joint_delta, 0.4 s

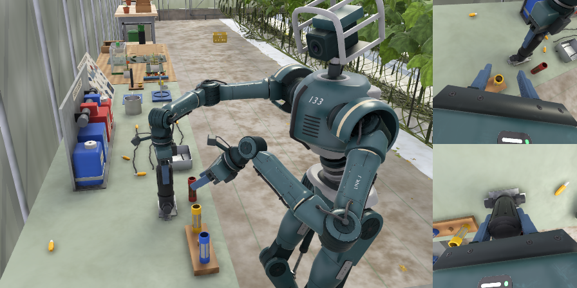R joints 86 20 -86 67 -94 91 -130, 565 -112 133, -1 -1 -100, -5 -100 1, 51. L joints 51 41 -49 123 -131 70 27, 492 70 202, 58 -49 -65, -64 -77 1, 56. Torso joints 434. Base. Camera 754 1057 792, -28 -86 -42, -95 30 0

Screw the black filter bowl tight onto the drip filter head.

R495501508499496503846491
